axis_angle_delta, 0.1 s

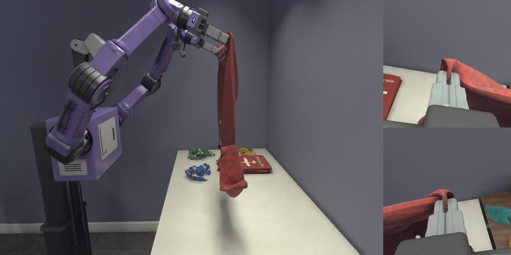R 612 -200 1562, 88 1 -47, 1 -100 0, 4. L 611 220 1561, 88 0 -47, 0 -100 0, 4. Base. Camera 528 -1052 1456, -3 98 -21, 100 3 -3

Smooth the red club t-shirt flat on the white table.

right position: 0.0 0.0 0.4; rotation: 0.26 -0.70 -0.66 0.1; gripper: 0.2
left position: 0.0 0.0 0.4; rotation: -0.18 -0.35 0.92 0.1; gripper: 0.1
base: 0.0 0.0 0.0
